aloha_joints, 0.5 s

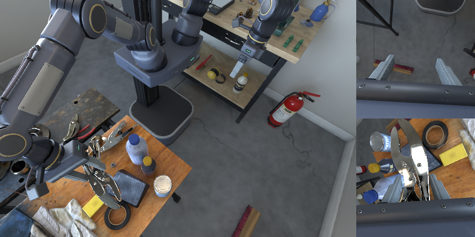R joints 59 32 -15 57 27 80 -51, 337 -672 189, 37 24 -90, -36 -86 -38, 53. L joints -34 42 1 73 -8 75 44, 461 -66 256, -8 -14 -99, -9 99 -13, 81. Torso joints 516. Camera 579 -636 717, -28 44 -86, 77 63 7
[-0.599, 0.734, 0.020, 1.281, -0.144, 1.314, 0.766, 0.74, 1.026, 0.555, -0.257, 1.003, 0.468, 1.398, -0.891, 0.48, 0.516]

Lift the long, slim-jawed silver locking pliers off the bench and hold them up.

[-0.537, 0.675, 0.106, 1.319, 0.118, 1.267, 0.874, 0.60, 0.914, 0.408, -0.275, 1.122, 0.481, 1.591, -0.494, 0.39, 0.516]
